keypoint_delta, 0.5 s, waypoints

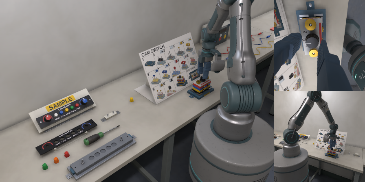R 385 837 1281, 3 100 -6, 35 -7 -94, 39. Base. Camera 956, 0 59 81, 100 0 0

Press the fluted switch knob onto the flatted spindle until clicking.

R474438491500500498500500498 B500501500
